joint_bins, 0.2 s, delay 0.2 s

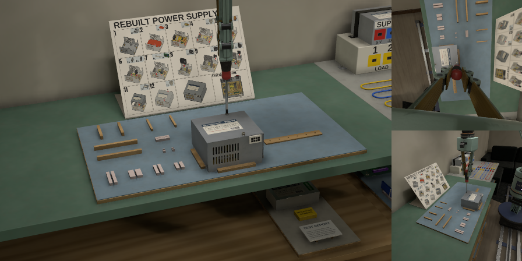R joints 13 43 64 1 74 -20, 944 -211 282, -1 1 -100, 12 -99 -1, 30. Torso joints 67. Base. Camera 914 1263 816, 7 -89 -46, -100 -6 -3

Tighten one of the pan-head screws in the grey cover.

128 128 129 128 127 189 31 128 128 128 128
